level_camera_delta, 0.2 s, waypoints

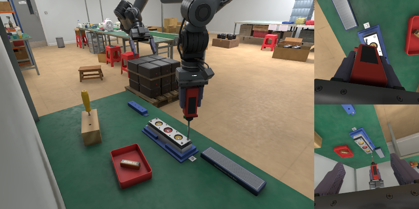R -67 202 949, 25 76 -60, 92 0 39, 94. L 107 295 562, 1 100 0, -99 1 -14, 46. Base. Camera 515, -1 47 88, 100 2 0

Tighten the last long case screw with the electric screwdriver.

R500500501500500500500 L501509502499500501490 B500500500
